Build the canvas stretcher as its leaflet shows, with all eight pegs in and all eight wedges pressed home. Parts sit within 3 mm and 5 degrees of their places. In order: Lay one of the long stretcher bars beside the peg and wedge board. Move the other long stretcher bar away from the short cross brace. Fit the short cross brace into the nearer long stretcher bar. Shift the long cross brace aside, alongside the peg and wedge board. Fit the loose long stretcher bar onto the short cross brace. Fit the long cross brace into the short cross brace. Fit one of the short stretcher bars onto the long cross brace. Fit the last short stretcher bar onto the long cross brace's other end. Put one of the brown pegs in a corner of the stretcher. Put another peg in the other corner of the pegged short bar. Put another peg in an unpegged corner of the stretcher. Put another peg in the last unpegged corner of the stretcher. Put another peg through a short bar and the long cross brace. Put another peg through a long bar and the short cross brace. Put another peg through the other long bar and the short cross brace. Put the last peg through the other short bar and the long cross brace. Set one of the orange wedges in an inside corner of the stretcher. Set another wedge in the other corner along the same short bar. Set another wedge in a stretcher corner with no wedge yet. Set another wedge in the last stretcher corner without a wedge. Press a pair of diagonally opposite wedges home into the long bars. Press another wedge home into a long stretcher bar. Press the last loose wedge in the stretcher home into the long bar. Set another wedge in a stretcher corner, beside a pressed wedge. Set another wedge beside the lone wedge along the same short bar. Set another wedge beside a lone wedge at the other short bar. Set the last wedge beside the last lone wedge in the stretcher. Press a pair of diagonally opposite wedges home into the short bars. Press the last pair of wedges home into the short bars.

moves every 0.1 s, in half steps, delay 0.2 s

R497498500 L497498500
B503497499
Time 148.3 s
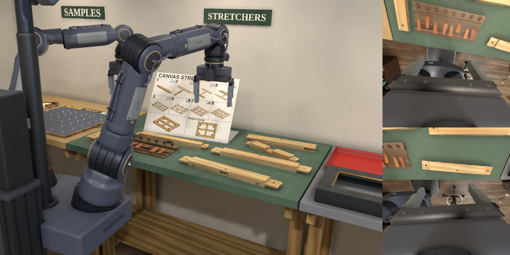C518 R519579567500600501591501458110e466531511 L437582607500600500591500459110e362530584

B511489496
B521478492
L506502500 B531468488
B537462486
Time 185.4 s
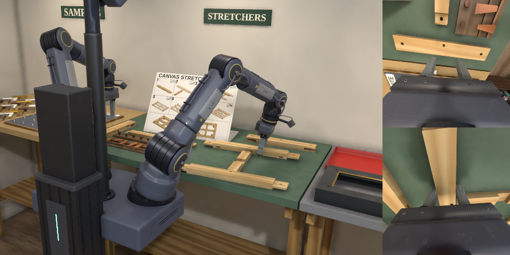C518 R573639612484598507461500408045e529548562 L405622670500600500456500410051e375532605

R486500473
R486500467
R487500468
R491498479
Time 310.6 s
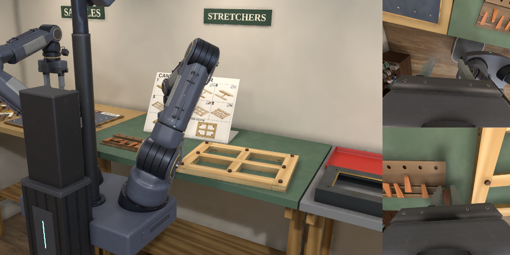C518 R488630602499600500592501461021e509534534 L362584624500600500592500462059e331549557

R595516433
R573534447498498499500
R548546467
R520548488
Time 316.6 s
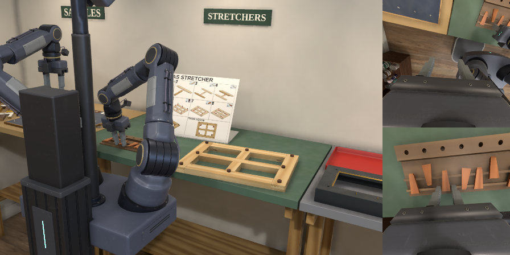C518 R428638623512597523588500452026e475542570 L362584624500600500592500462059e331549557

hold
hold
hold
R503494497
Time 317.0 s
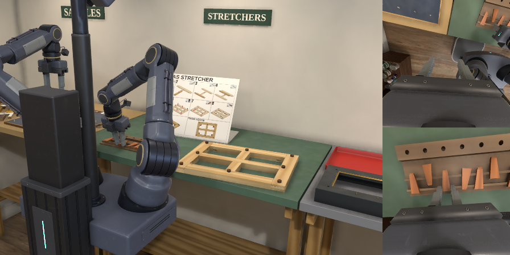C518 R427638623512597523588500452021e475542570 L362584624500600500592500462059e331549557

R503482497
R519466495e524490487
R552454488500498500500
R585458483
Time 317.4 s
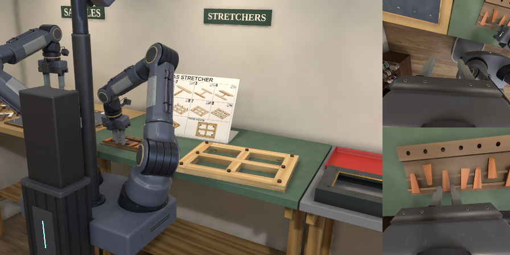C518 R429635623512597523588500452021e477541568 L362584624500600500592500462059e331549557

R609476476500496500500
R621492474500496500500
R624498474500496500500
R624498474500496500500
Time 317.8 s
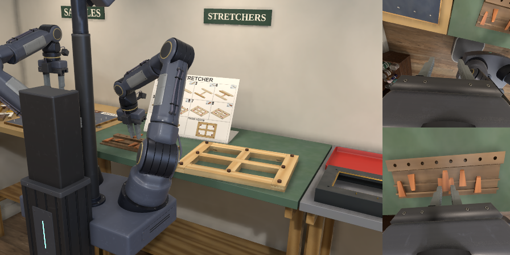C518 R451629619511597523589500455021e493535556 L362584624500600500592500462059e331549557

R624498474500496500500
R624500474498496499500
R624500474
R624498474500496500500
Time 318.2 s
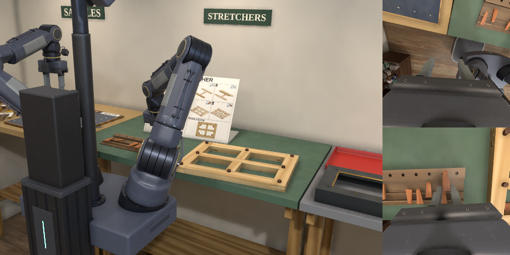C518 R475629614510597524590501457021e502534544 L362584624500600500592500462059e331549557

R621498474500496500500
R624502474498496499500
R617506476
R599516479500498500500
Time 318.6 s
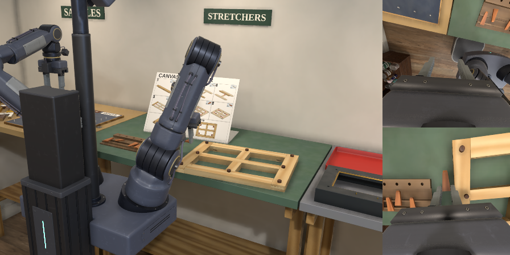C518 R505629608510597523592501460021e510533527 L362584624500600500592500462059e331549557

R575532482501496498500
R549542489
R519544495
R501534498500500500500
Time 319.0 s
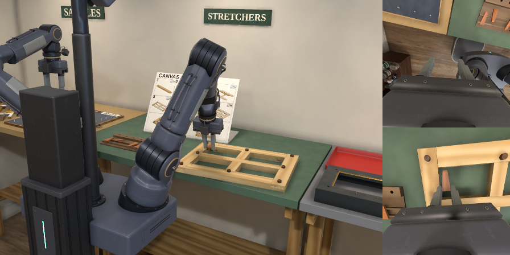C518 R521634604509597524592501462021e512534525 L362584624500600500592500462059e331549557

R498516499
hold
hold
hold
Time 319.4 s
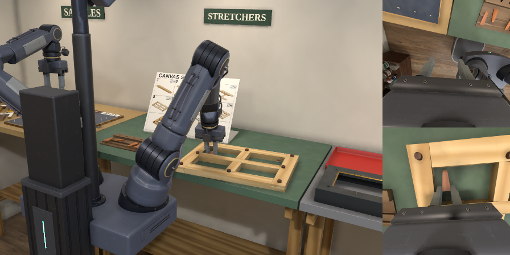C518 R522640604509597524593500462021e514536529 L362584624500600500592500462059e331549557

R500496503498500499500e507504504
R499496507497498497500
R503498513
R506500518
R509500518
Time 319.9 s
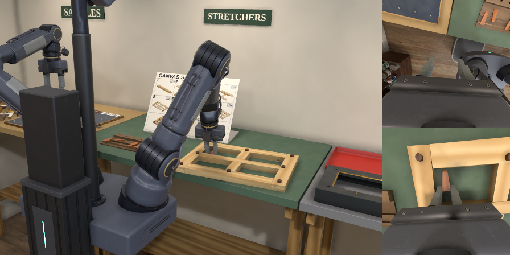C518 R522640605510597523593499463021e515536529 L362584624500600500592500462059e331549557

R509498518
hold
R502498504
hold
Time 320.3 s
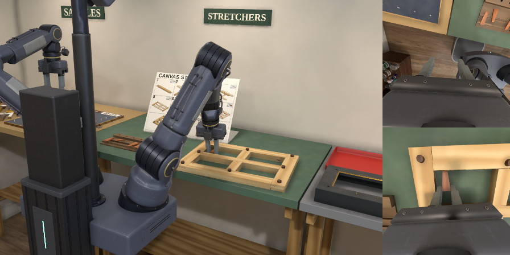C518 R524640609510597522593499463021e517537532 L362584624500600500592500462059e331549557

hold
hold
R496500492
R495500488
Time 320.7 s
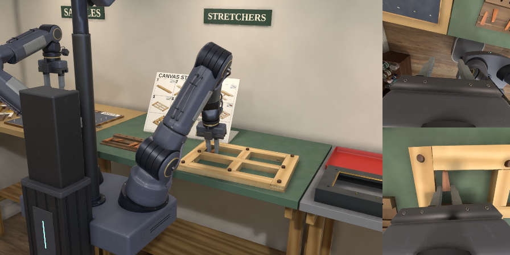C518 R524640609510597522593499463021e517537533 L362584624500600500592500462059e331549557

R496500489
hold
hold
hold
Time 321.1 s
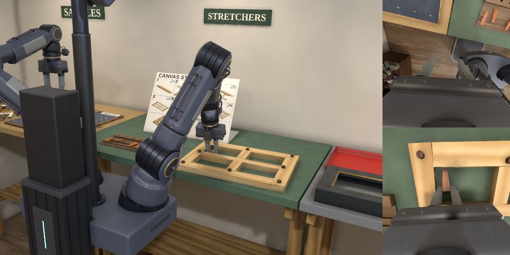C518 R523640608510597523593499463021e516537532 L362584624500600500592500462059e331549557

R499500502499506502500
R499500507497510503500
R503500513497508503500
R507498516
R510498516
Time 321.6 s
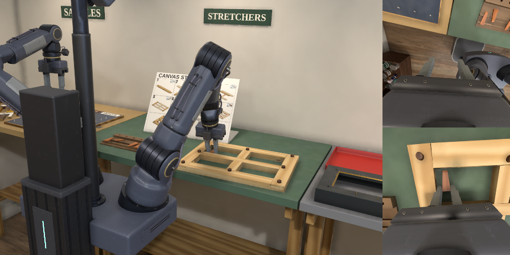C518 R523640609510597521591499460021e517537533 L362584624500600500592500462059e331549557

R508500515
R505500509
hold
hold
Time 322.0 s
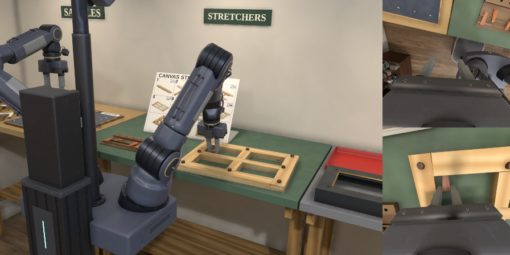C518 R525640613510597520591500458021e518539537 L362584624500600500592500462059e331549557

hold
hold
R500498497500500500505
hold
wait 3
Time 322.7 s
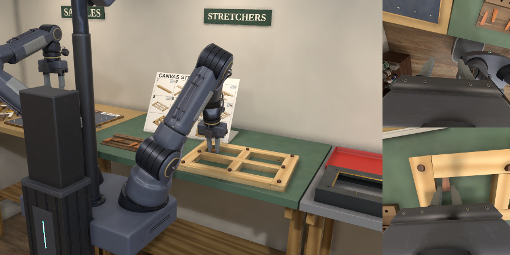C518 R525640613510597520591500458021e518539536 L362584624500600500592500462059e331549557

hold
R500496500
R500476500
R494456500
R465448507498500499500
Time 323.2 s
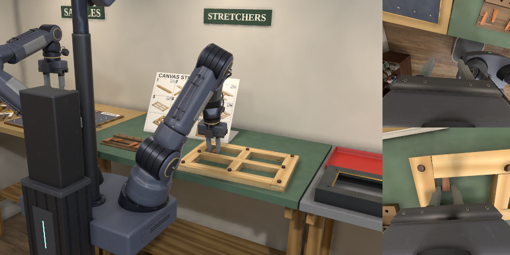C518 R525638613510597520591500458026e518538536 L362584624500600500592500462059e331549557

R431456517496500502500
R404472527495500503500
R391488531493500505500
R382496532493498505500
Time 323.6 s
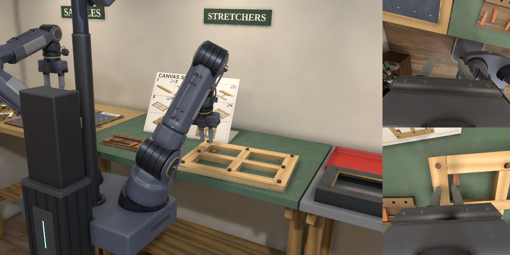C518 R512629617509598518591500458026e514536537 L362584624500600500592500462059e331549557

R382500532493500505500
R384500533493500505500
R385500531493500505500e470516566
R382500532493498505500e465518567
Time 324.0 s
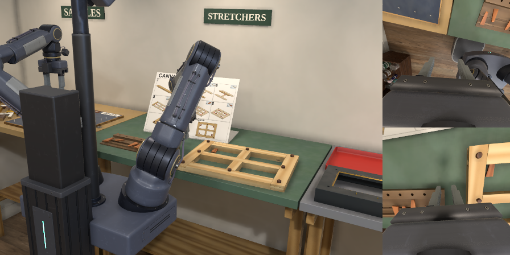C518 R487629624506599513591500458026e508538550 L362584624500600500592500462059e331549557

R382500532496498505500e456520568
R385498531496500505500
R385498531493500505500
R385500531493500505500
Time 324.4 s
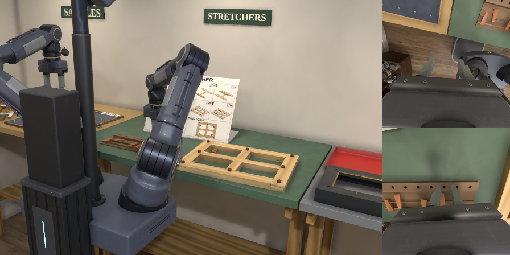C518 R461629631503600508591501459026e498542565 L362584624500600500592500462059e331549557

R386502530495500506500
R393508528496500505500
R404516524495500503500
R432528519
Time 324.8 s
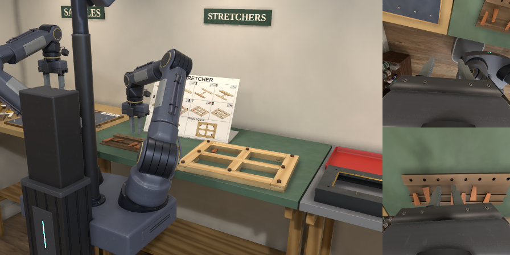C518 R436630639499600503591502459026e483549578 L362584624500600500592500462059e331549557

R460536511497500503500
R482526503500500503500
R496508499
hold
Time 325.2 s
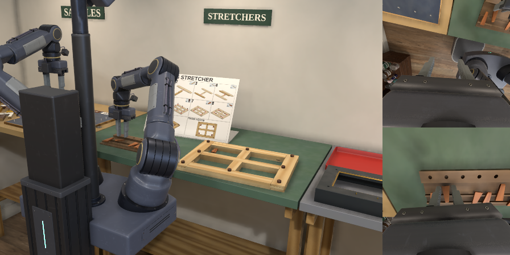C518 R425637642498600500591502459026e475555585 L362584625500600500592500462059e331549557

hold
R503510497500498500500
R503522497
R503516497
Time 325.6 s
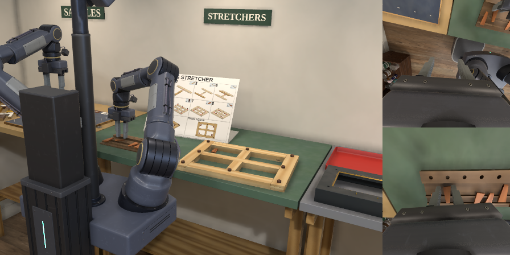C518 R425637642498600501591502459026e475555585 L362584624500600500592500462059e331549557

R501504498502500501500
hold
hold
R501498496500500500493
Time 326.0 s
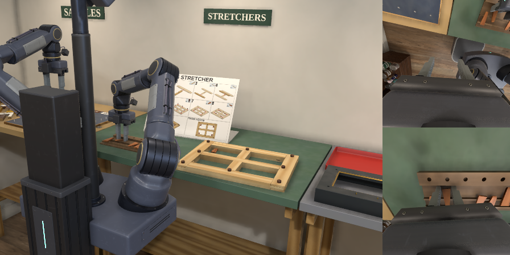C518 R425640642498600501591503460026e476556585 L362584624500600500592500462059e331549557

hold
hold
R501498498
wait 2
R501496498
R500488497e506502502
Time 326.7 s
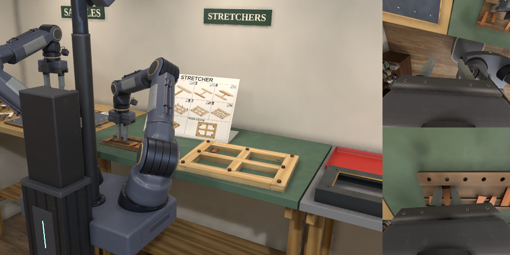C518 R425640642498600501591503459021e476556585 L362584624500600500592500462059e331549557

R505474494
R531456482
R560446466503500500500
R589460450504500498500
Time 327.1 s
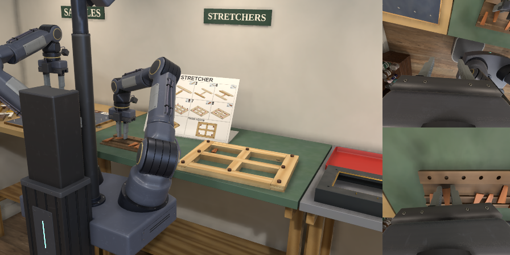C518 R428635640498600501591503459021e479553583 L362584625500600500592500462059e331549557

R605482440503500497500
R614494436503500497500
R614498436505500497500
R614498436505500497500
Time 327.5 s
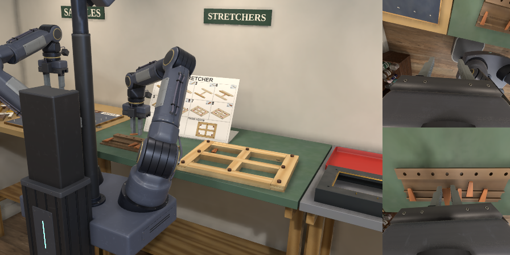C518 R450629628499600504591502459021e494543568 L362584624500600500592500462059e331549557

R614498436503500497500
R614498436503500497500
R611498436503502497500e540484408
R611498436503502497500
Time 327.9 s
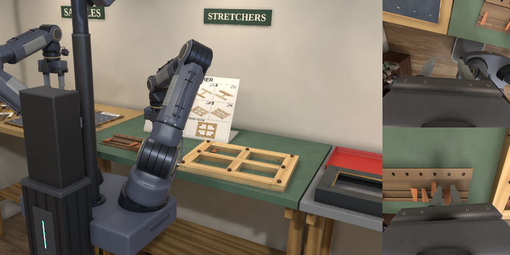C518 R471629616501600507591502460021e503537553 L362584624500600500592500462059e331549557

R612500438503500497500
R614498436505500497500
R614498436
R611498436503500497500
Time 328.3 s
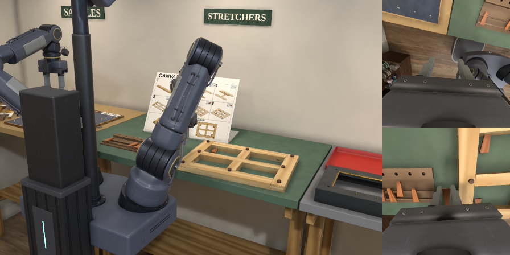C518 R499629601503599511591502459021e510533527 L362584624500600500592500462059e331549557

R616500436504500495500
R612500438
R611500439503500497500
R611498439504502495500
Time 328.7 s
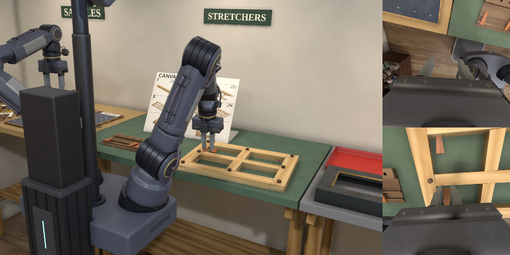C518 R521629589505599514591501459021e507532516 L362584624500600500592500462059e331549557

R614498436505502497500
R612500438504500498500
R610500438503500497500
R607502441504500495500
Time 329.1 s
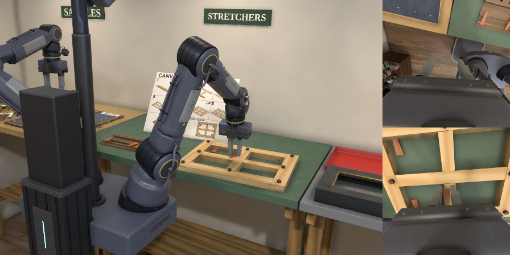C518 R549629574506598517591502458021e505532510 L362584624500600500592500462059e331549557

R600508443
R581526453503500497500
R558540468
R531544484
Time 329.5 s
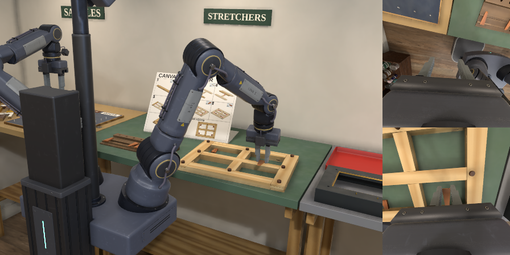C518 R570632562508598520591501458021e510534512 L362584624500600500592500462059e331549557

R508540496
R498526499
hold
R498500499
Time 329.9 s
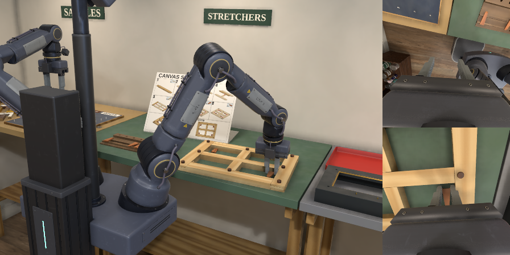C518 R574640560509598520591500458021e516536515 L363584624500600500592500462059e331549557

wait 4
R499498502
hold
hold
hold
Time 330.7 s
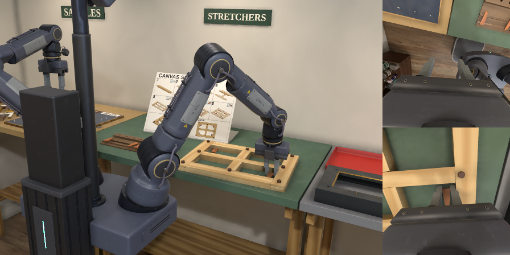C518 R574640560509598520591500458021e516536515 L362584624500600500592500462059e331549557

R495500491
R493502481503498500500
R491502477
R491500477501500498500
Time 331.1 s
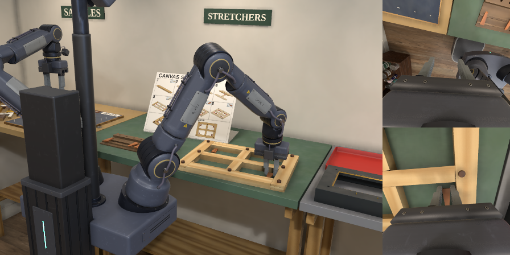C518 R573640558509597521591500458021e515536514 L362584624500600500592500462059e331549557

R491498479501500498500
R490500478
R490500478
R491500482
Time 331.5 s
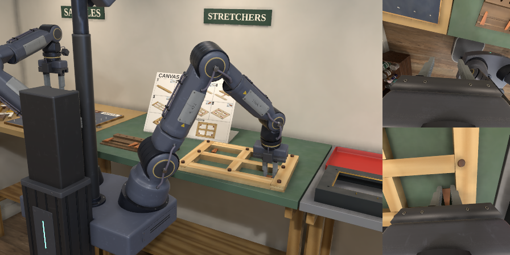C518 R571640554510597522591500458021e512535512 L362584624500600500592500462059e331549557

R493500489
hold
hold
R500498500
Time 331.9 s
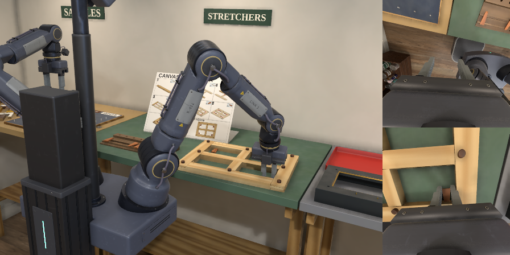C518 R570641551510597522591500458021e511534511 L362584624500600500592500462059e331549557

R500498500500500500505
hold
hold
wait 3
R500496500
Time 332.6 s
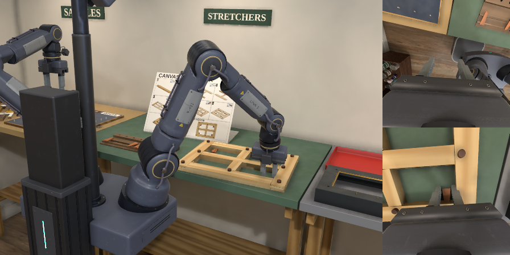C518 R570640551510597522591500458026e511534511 L362584624500600500592500462059e331549557

R500476500
R493454502
R466446516
R433454533
R406472547500502500500
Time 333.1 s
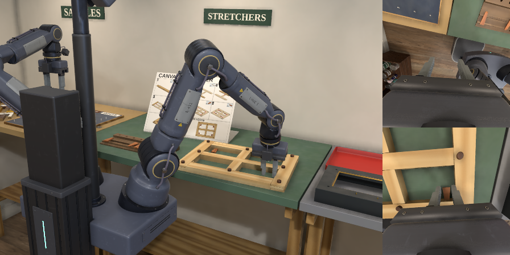C518 R568634552510597522591500458026e505532508 L363584624500600500592500462059e331549557

R390488554
R384496557500502500500
R387500557
R385500560503502500500
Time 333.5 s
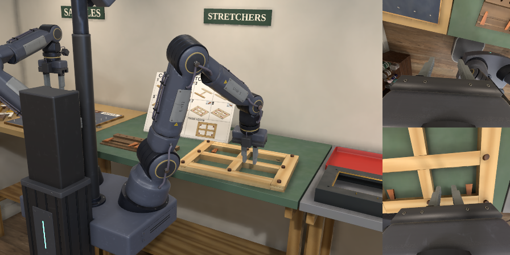C518 R550629561510597522591500458026e496530503 L362584624500600500592500462059e331549557

R386500558
R387500557502502501500
R387500557
R386500558502502501500
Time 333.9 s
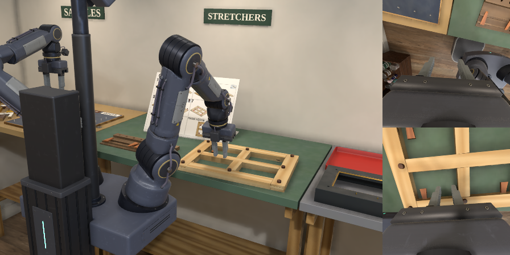C518 R522629575511597522590499456026e494531500 L362584624500600500592500462059e331549557

R386500558
R385500560502502501500
R385500560e560512603
R385500560502502501500e547518621
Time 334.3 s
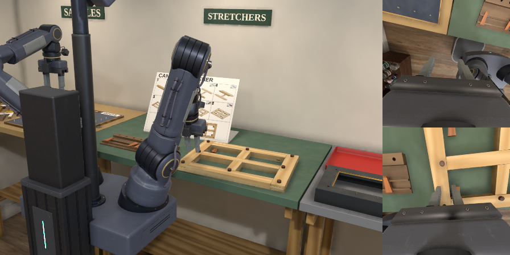C518 R498629587512597522589499455026e505532512 L362584624500600500592500462059e331549557

R389500558502504501500e521520627
R383500559e496520632
R384500557502502501500e473520626
R390504554502502501500e459522614
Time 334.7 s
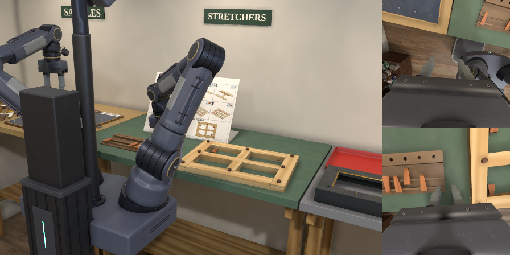C518 R473629600513597522589499454026e510536540 L362584624500600500592500462059e331549557

R402510548502502501500e449522598
R425522536e453522578
R448532524
R475522511502500501500
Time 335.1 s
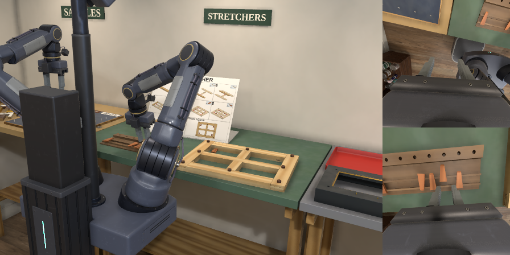C518 R450631612513597522588499453026e500541562 L362584624500600500592500462059e331549557

R493508502
hold
hold
hold
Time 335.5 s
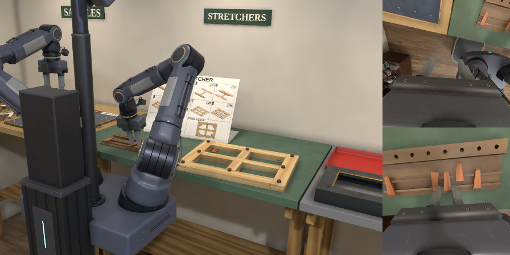C518 R445635614513597523588499452026e497542566 L362584624500600500592500462059e331549557

hold
R503498497
R504498495
hold
hold
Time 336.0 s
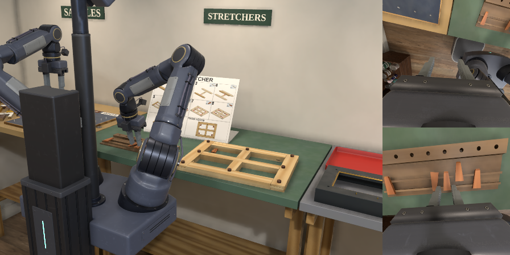C518 R445635614513597523588500453026e497542566 L362584624500600500592500462059e331549557

hold
R503504497
R501510496
R501516496500502500500
R503518497
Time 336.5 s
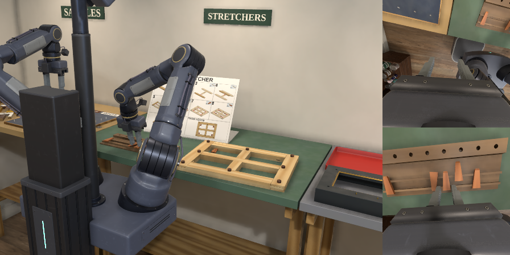C518 R445636614513597523588500453026e497542566 L362584624500600500592500462059e331549557

R501512498
hold
hold
hold
